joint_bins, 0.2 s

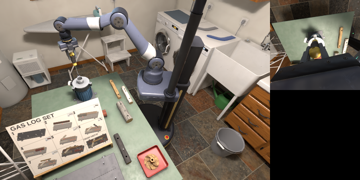R joints -2 47 46 0 87 -126, 640 25 1126, 0 0 -100, -78 -62 0, 31. Torso joints 572. Base. Camera 197 848 1724, 0 -68 -74, -100 -4 5

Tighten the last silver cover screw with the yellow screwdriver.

128 126 130 128 127 217 50 128 128 128 128
